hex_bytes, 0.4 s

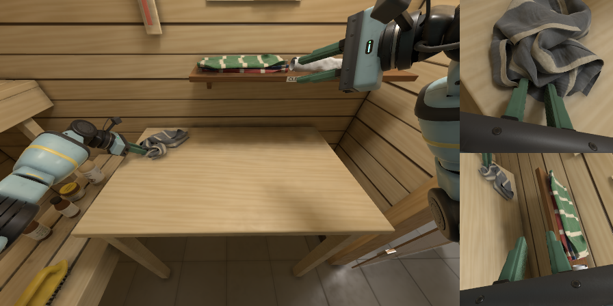R 159 86 359, -64 40 66, 1 -85 52, 28. L -392 445 515, 50 74 45, 67 0 -74, 24. Base. Head 0 42. Camera 1263, 0 67 74, 100 0 0

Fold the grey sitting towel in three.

800800800800800800BFC7958267A0800800800C75800800800800800
